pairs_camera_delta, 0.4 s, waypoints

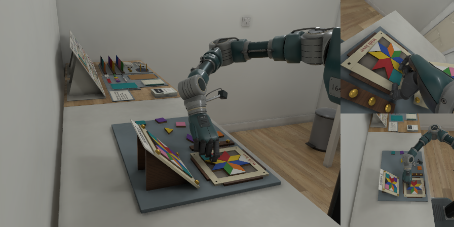R 115 137 879, -1 91 41, 32 39 -87, 26, tips 16 18 107, 16 74 108, 7 44 67, -10 41 59, -22 40 54. Base. Camera 1287, 2 -93 -37

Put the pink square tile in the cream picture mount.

position x=-1 y=-12 z=-2 grip=+1 thumb thumb_x=+0 thumb_y=-1 thumb_z=+0 index index_x=+0 index_y=+1 index_z=+0 middle middle_x=+0 middle_y=+0 middle_z=+6 ring ring_x=+0 ring_y=-2 ring_z=+4 little little_x=+0 little_y=+0 little_z=+4 | base forward=+0 left=+0 turn_left=+0.0
